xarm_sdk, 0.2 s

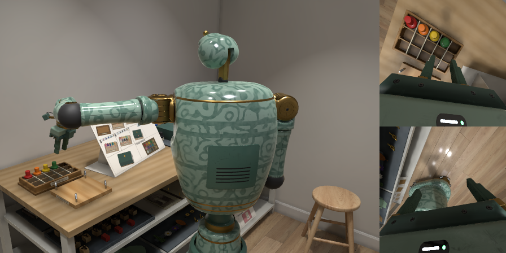R 351 -216 691, 0 0 -100, 0 -100 0, 110. L 272 668 978, 14 24 -96, 87 -49 0, 36. Base. Camera -1187 291 1573, 94 -13 -32, -13 -99 2
right.set_servo_cartesian([350.5, -215.6, 691.0, 179.9, 0.2, 0.0])
right.set_gripper_position(850)
left.set_servo_cartesian([272.5, 668.1, 977.8, 179.9, -16.3, 60.6])
left.set_gripper_position(280)
base.move(0.0, 0.0, 0.0)

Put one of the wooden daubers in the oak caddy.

right.set_servo_cartesian([350.9, -215.6, 690.8, 179.9, 0.2, 0.0])
left.set_servo_cartesian([248.7, 621.8, 999.6, 179.9, -11.9, 62.1])
